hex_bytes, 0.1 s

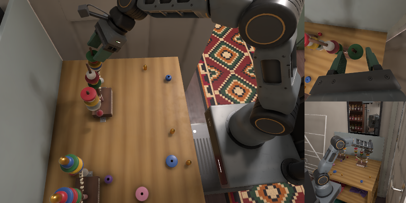R -151 489 418, -64 70 -30, -43 0 90, 53. Base. Camera 716, 5 90 44, 100 -6 0

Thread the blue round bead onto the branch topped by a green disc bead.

70E7D977F7F480180B932800800800
